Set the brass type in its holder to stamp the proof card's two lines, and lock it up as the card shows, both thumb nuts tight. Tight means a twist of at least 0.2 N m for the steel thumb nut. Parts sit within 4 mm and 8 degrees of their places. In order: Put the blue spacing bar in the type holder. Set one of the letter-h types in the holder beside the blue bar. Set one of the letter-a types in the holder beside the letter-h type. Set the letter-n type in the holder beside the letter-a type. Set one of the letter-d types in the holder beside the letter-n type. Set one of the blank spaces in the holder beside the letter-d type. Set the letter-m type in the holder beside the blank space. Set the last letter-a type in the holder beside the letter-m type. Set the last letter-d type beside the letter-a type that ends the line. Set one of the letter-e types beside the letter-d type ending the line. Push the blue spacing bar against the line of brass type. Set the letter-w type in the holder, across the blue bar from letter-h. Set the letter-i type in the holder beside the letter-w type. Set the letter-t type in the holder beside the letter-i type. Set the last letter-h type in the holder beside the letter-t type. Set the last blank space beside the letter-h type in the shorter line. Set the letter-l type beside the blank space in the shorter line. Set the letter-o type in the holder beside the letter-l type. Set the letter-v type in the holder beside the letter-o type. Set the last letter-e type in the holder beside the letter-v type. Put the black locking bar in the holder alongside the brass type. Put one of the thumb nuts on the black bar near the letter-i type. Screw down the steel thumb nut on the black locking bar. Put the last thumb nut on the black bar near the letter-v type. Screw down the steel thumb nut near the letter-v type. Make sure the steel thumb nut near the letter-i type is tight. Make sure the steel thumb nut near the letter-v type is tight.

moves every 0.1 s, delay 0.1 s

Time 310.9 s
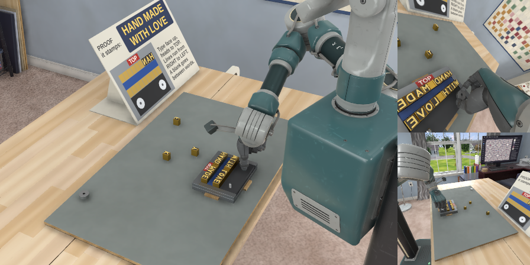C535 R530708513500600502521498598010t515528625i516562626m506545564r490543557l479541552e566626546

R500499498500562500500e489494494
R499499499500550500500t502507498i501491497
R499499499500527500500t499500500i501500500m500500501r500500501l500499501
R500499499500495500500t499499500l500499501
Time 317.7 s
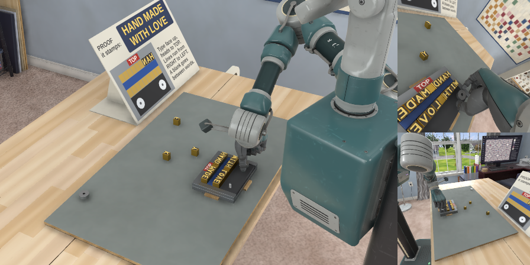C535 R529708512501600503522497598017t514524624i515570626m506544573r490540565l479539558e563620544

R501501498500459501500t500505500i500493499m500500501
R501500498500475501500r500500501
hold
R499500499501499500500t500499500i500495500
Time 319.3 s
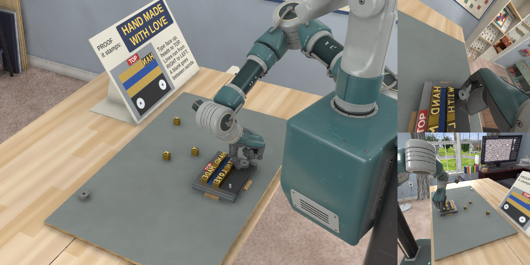C535 R529708513501600502577498563012t513528624i516565625m507544571r491540563l479539556e560622543

R501500499501438500500e510481500
R501500499501438500500i500501500m500500501r500500501l500500501
R500499498501452500500t502505500i499496500m500500503r499501503l500500503e525490508
R500499498500475500500t502505500i499496500e521504508
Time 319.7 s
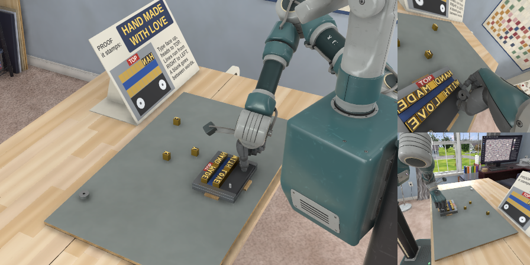C535 R529709513499600503501497600015t513526624i516567625m507544571r491540563l479539557e563615543

R500500498500492500500t501500500i499496500e513509507
Rt500502499i500497499e508509505
R500500499500513500500t500508498i501492498m500500499r500500499l500500499
R500500499500537501500t501514497i502488496m500500497r500500497l501500497e482514496
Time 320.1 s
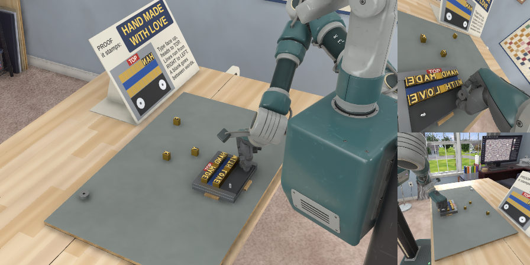C535 R529708512499600503478497598013t515526624i515565626m507544574r490540566l479539559e569616546

R499500499500555500500t501515496i502487496
R499500499500562500500t502515496m500500497r500500497e482519495
R500500499500562500500t504514496i502488496m500500497r500500497l501500498e488512496
R500499499500562500500m500500497l501500498
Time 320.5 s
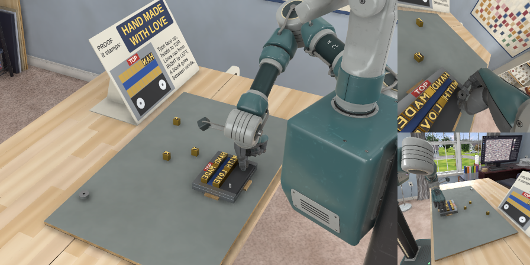C535 R529709513500600503542497591009t512529624i515563625m507544571r490540563l479539557e562623544

R499499499500550500500t503507499i501494499m500500499r500500499l500500499
R500500499500527500500t500499500i500499500m500500502r500500502l500500501
R500499499500496500500t500498500i500501500r500500502
R500499498500465500500t500498500e496489497
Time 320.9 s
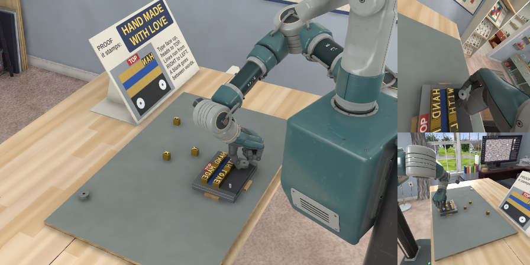C535 R529709513502600502588497548010t512529624i516564625m507544569r490540561l479539555e562627544

R500499498500445500500t500498500i500502500
R500499498501439500500
R500499499501439500500e511480501
R500500499501439500500t501499500i500501500m500500501r500500501l500500501
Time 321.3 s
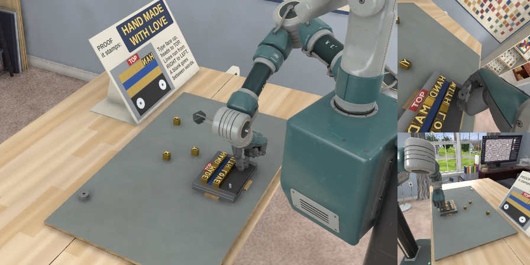C535 R529708512501600502553497585014t512526624i516566625m507544571r490540563l479539556e561622544

R501500498500452500500t503505501i500496500m499500503r500500503l500500503
R501499498500474500500t503500500
Rt502499500
Rt501503499
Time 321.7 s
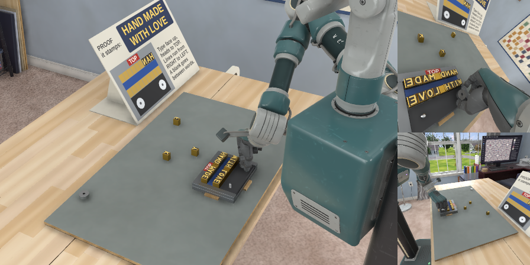C535 R530709512499600503481497598012t514527624i516565626m506544573r490540565l479539558e568615545

R499500498500513500500t501510498i501493497m500500499r500501498l500500499
R500500499500536500500t501515497i501488496m500500497r500500497l501500497e482513496
R499500499500555500500t502515497i502487496
R499500499500562500500m500500497r500500497
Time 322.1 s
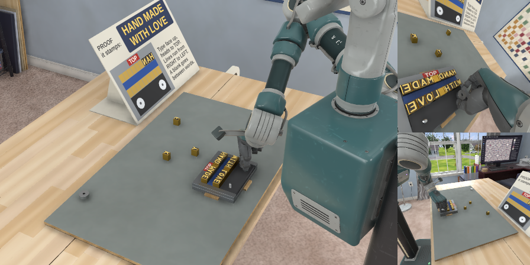C535 R530709513499600503500497600011t514528624i516563625m506544573r490540564l479539558e565617544

R500500499500562500500m500500497r500500497l501500498e492520499
R500500499500562500500m500500497l500500498e496507499
R500500499500549500500t501507498i500493498m500500499r500500499l500500499e497498498
R499499499500527500500t499500500i499500500m500500502r500500502l500500501
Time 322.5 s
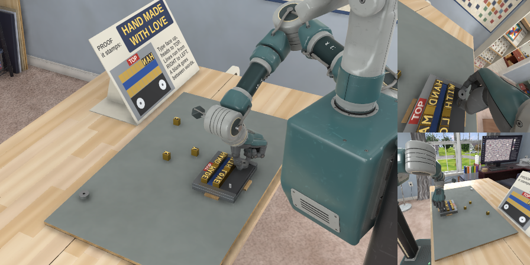C535 R530709512502600502576498565010t514529624i516563625m506544569r490540561l479539555e560624543

R500499499500496500500t500499500i500501500r500500502
R500500498500465500500t500498500i500501500
R500499498500445500500t501498500i501502500
R500499498501438500500t500497500i500503500e502481497
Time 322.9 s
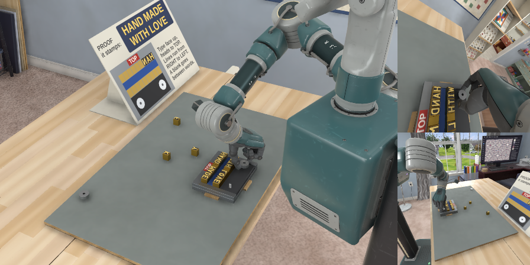C535 R529708513502600502583498555012t513528624i516565626m506544570r490540562l479539556e559622543

R500499499501438500500t500498500
R501500499501439500500l500500501
R501499498500452500500t501506500i499495500m500500504r500500504l500500503e529497510
R501499498500475500500t501505500i499495500l500500503
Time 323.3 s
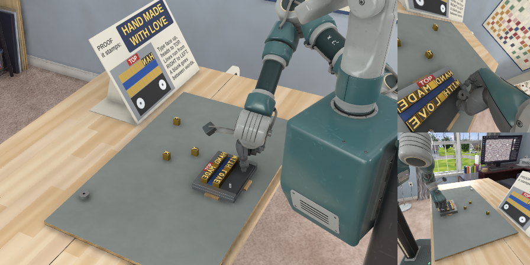C535 R529709513499600503501497600016t514525624i516568626m506544571r490540563l479539556e563614543

Rt501505500i499495500
R499500499501499500500t501502499i500497499
R499500499500513500500t501508498i501493498m500500498r500501498l500500499
R499500499500536501500t501514496i502488496m500500497r500500497l500500497
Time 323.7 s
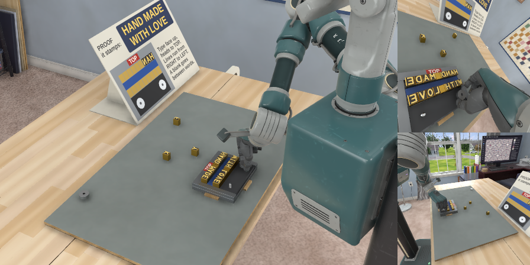C535 R530708512499600503479497598012t514527625i515565626m506544574r490540566l479539559e568615545

R499500499500555501500t501516496i502486496l501500497
R499500499500561500500t503516496m500500497r500500497e484522497
R500500499500562499500m500500497r500500497l501501498e489512497
R500500499500563499500m500500497l500500498e494503498
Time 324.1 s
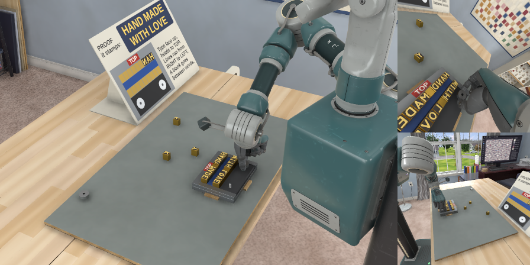C535 R529709513500600503541498591009t512529624i515563625m506544571r490540563l479539556e562623544

R500500499500550500500t502507498i501494498m500500499r500500499l500500499
R499499499500527500500t499500500i501500500m500500502r500500502l500499501
R500500498500495500500t500499500i500501500r500500502
R500499498500465500500t500498500
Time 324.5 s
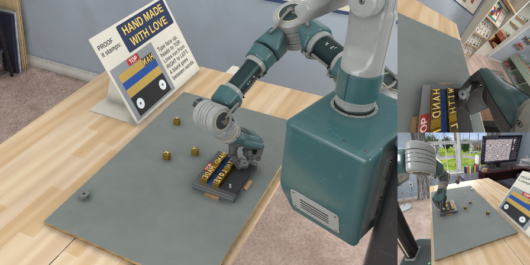C535 R529709513502600502589497546010t512529624i516564625m506544570r491540562l479539555e560624544

R500499498500446500500t501498500i500501500e497483496
R500499498500439500500t500497500i500502500
R500499498501451500500t500497500
R501499498501474500500t500498500i499502500l500500501
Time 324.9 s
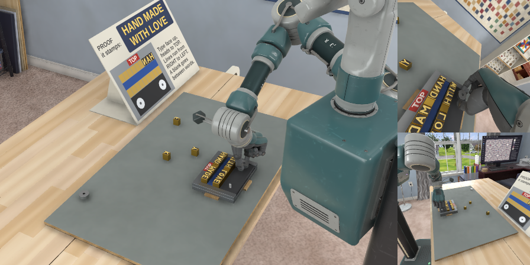C535 R529709512501600502544498590014t512526624i516566626m506544571r491540563l479539556e560619542

Rt501499500m500500501r500500502l500500502
Rt502500500i500501500m500500502
Ri500501500l500500502
R500500499500488500500t502500500r499500501
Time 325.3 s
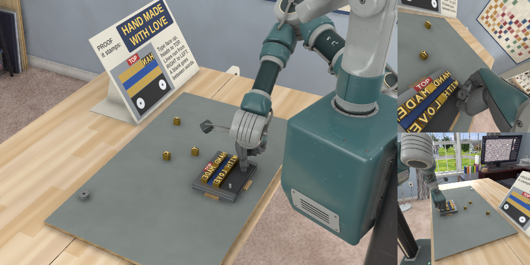C535 R529708512500600503522497598017t513524624i515568626m506544572r491540564l479539558e561617542

R500500500500465501500m500499501l500500501
R501500499500459501500t501505500i500494500r500500501e525490508
R502499498500475500500
R500499498500492500500t500501500i500494500
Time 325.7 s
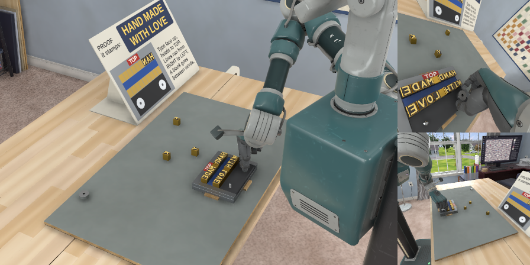C535 R529709513498600503486497599016t515525624i515568626m506543574r490540565l478539559e566614544

Rt500502500i500497499
R499500499500513500500t501508498i501492497m500500499r500501499l501500499
R500500499500536500500t502513497i502488496m500500497r500500497l501500497
R499500499500554500500t502509498i501494498
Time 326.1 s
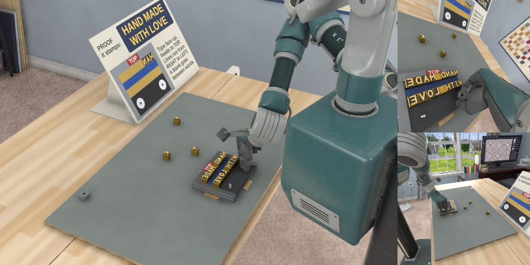C535 R529708513498600503484497599012t514526624i515563625m506543574r490540566l479539559e567614544

R499499498500561500500t502507498m500500497r500500497
R500499499500563500500t502508498i501494498m500500497r500500497l501500498e492519499
R500500499500563500500t503509498i501491498m500500497l501501498
R500499499500550500500t501505499i500495499m500500499r500500499l500500499
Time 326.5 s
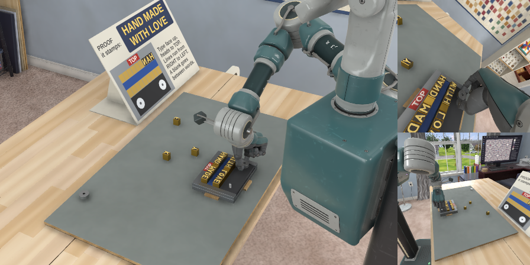C535 R529708513500600503551498586011t514528624i515564625m507543571r491540562l479539556e561623544

R500499499499526500500t500499500i500499500m500500502r500500502l500500501
R500499499500495500500i500501500r500500502
R499499498500465500500t500498500i500502500
R500499497501446500500t500498500i500502500
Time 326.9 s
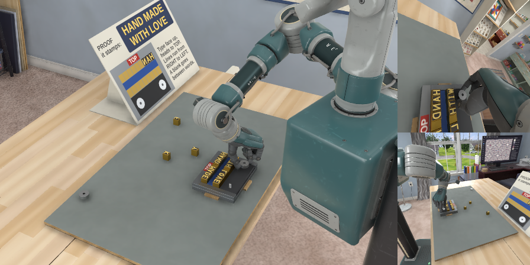C535 R529708513501600501586498551012t514527624i515565625m507543570r491540562l479539556e562626544

R500500498501439500500e503481499
R501500499501438500500t500499500
R501500499501439500500i500501500l500500501
R501499498501452500500t501505500i500495500m500500503r499500503l500500504
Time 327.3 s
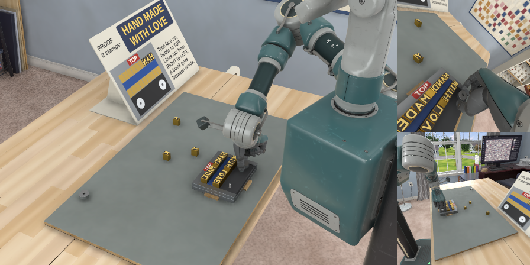C535 R529709513500600503523497597015t514525624i515567625m507543571r491540563l479539556e562620544

R500499498500474500500
R499499498500492500500
R499500498500499500500i500497499
R500500499500513500500t501508498i501492497m500500498r500501498l500500498
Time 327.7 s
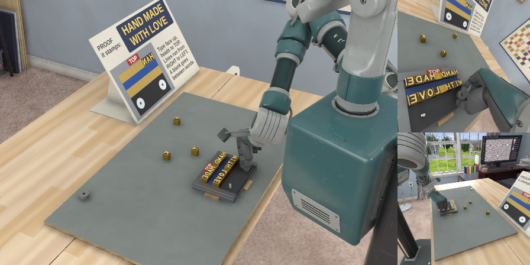C535 R529708513498600503478497598012t514527624i515564626m507543574r490540566l479539560e568615545

R500500499500537500500t502513496i502487495m500500497r500500497e482512496
R499500499500555500500t502514496i502487496l501500497
R499500498500561500500t502515496m500500497r500500497l501501497
R499499499500562500500i502487496m500500497r500500497
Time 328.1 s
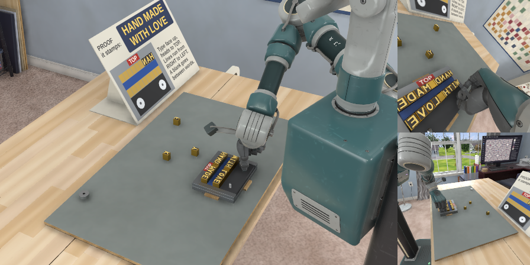C535 R530709513499600503510497599010t514528624i515562625m507544572r490540564l479539558e563620544

R500499499500563500500t504513497m500500497l501500498e496506499
R500499499500550500500t502506498i501493498m500500499r500500499e497497498
R499499498500527500500t501500500i500501500m500500502r500500502l500499501
R499499498499496500500t500499500r500500502
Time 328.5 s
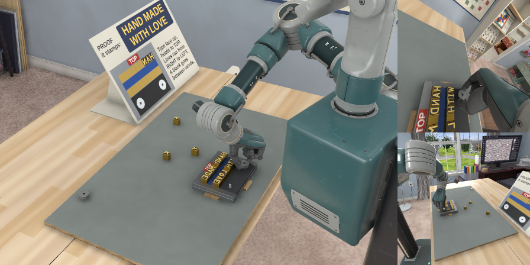C535 R529709513502600502585497552009t512529624i515563625m507544568r490540561l479540555e560624543

R500499499500465500500t500498500i500501500
R500499499501445500500t500497500i500501500e497484496
R500499498501439500500i500501500
R500499498501438500500t500498500
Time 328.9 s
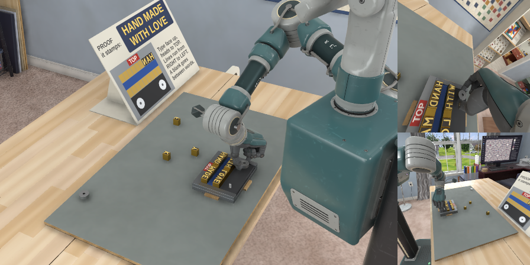C535 R529708513501600502562498579013t513526624i515566625m507544571r490540563l479539556e559621542

R501500499500439500500t501500500i500502500m500500501r500500501l500500501
R501500498500452500500t502504501i500495500m499500504r500500504l500500503e529496510
R501499498501475500500t502504501i500495500
R500500498501492501500t502501500
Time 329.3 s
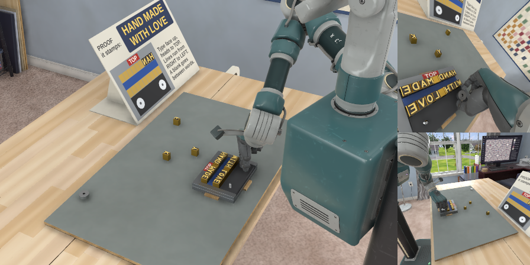C535 R529708513499600503492497600015t513525624i515567625m507544571r490540563l479539557e566615544

Rt501503499i500497499r500501500
R500500499500513500500t501510497i501492497m500500498r500501498l500500499
R500500499499537500500t502515496i502487495m500500497r500500497l501500497
R499500499499555500500t501515496i502486496r500500497
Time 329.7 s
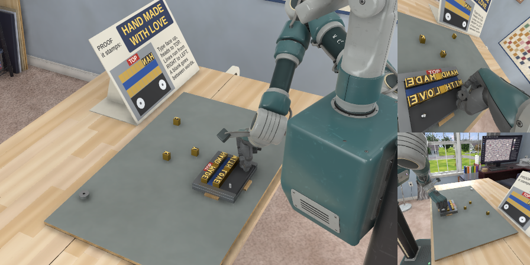C535 R529708513498600504479496598012t514526624i515564626m506544574r490540566l479539559e567616545

R499500499500561500500i502488496m500500497r500500497l501501497e484522497
R500499499500562499500t502514496i502487496m500500497r500500497l501501497e486507495
R500499499500563499500m500500497r500500497e494502498
R500499498500550500500t502507498i501493498m500500499r500500499l500500499
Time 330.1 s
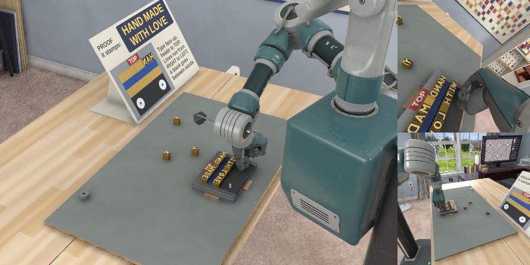C535 R529709513501600503560497580010t513528624i516563625m506544570r490540562l479540555e560623543

R500499498500527500500t500499500i500499500m500500502r500500502l500499502
R500499498500495500500t500498500i500501500r500500502
R500499498500465500500t500498500i500501500
R500499498500445500500t500498500i500502500e498484497
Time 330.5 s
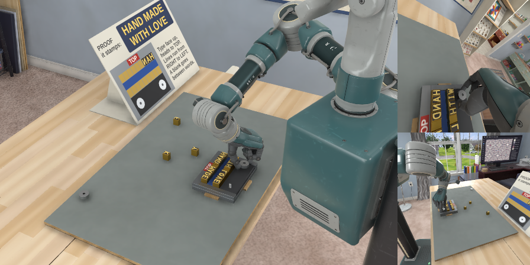C535 R529709513502600502586497550013t513527624i515565625m506544571r490540562l479539556e560624543

R500499498500439500500
R500499499501438500500t500499500
R500500499501439501500
R501500498501452500500t502504501i500495500m500500503r500500504l500500503e524488507
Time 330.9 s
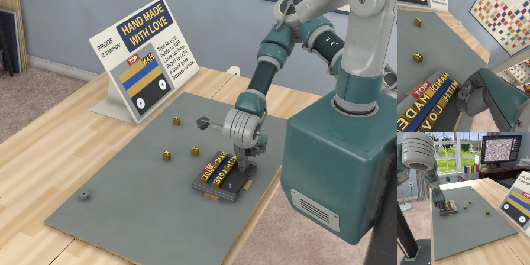C535 R529708513500600503523497597015t513525624i516567626m506544571r491540562l479539556e561618543

R501500498500474500500
Rt502504501i500495500
Rt501502499i500497499
R499500499500513500500t501507498i501493498m500500499r500500499
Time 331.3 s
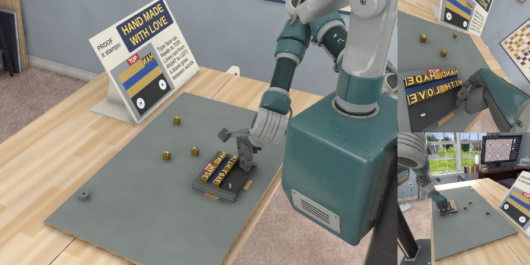C535 R530709513498600503478497598012t514527625i515564626m506544574r491540566l479539559e568614545

R499500499500537500500t502513496i502487496m500500497r500500497l500500498
R499500499500555500500t502516496i502486495l501500497
R499499498500562500500m500500497r500500497e484522497
R499499498500562500500m500500497r500500497l501501497
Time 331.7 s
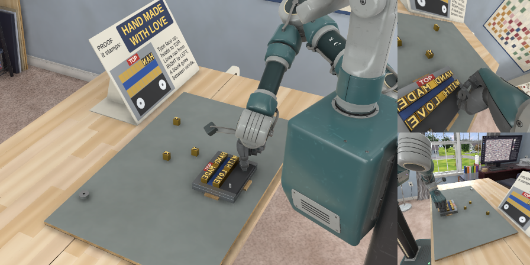C535 R529709513500600503521497598010t513528624i516562625m506544572r491540564l479539558e563620544

R500499499500562500500i502486496m500500497e497512500
R500499499500550500500t502507498i501492498m500500499r500500499l500500499e500499500
R499499499500527500500t500499500i500499500m500500502r500500502l500499501
R499499498500496500500t500498500i500501500r500500502
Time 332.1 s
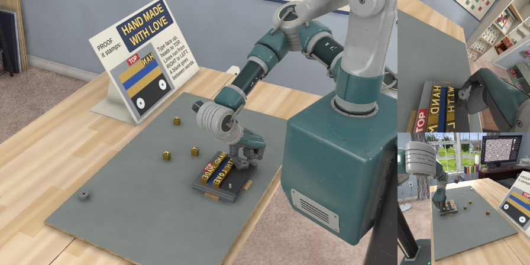C535 R529709513502600502585498552009t512529624i515563625m506544569r491540561l479540555e560624544

R500499498500465500500t500498500e496490497
R500499498500446500500t500497500i500501499l500500501
R500499498501439500500t500497500i500502499
R500499498501451500500t500497500
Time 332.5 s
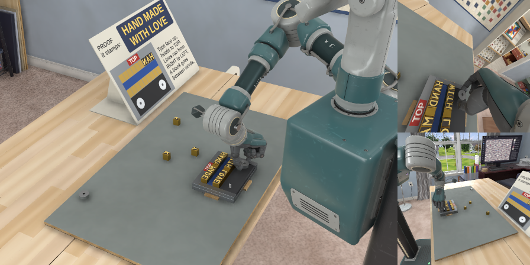C535 R529708513501600502562498579014t512526624i515566626m506544571r491540563l479539556e559620542

R501499498501474500500t500499500
R500500499500493500500t501500500i500502500m500500501r500500501l500500501
R499500499t502500500m500500502r500500502l500500502
hold
